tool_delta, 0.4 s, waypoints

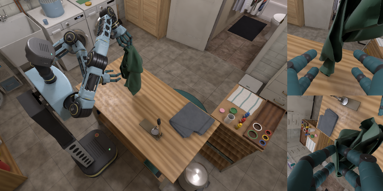R -94 723 899, 53 81 -25, -77 58 26, 0, tips 18 -5 132, 19 11 133, -19 9 132, -19 -7 131. L -202 940 836, 63 42 65, 77 -24 -59, 63, tips 18 39 131, 19 -39 131, -19 -39 131, -19 40 131. Base. Camera 1334, 0 82 57, 100 -1 0

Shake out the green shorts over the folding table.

R500500499500500500501t500526483i500460472m500463472r500535474 L497506531503514500499t500500500i500500500m500499500r500500501 B500500500
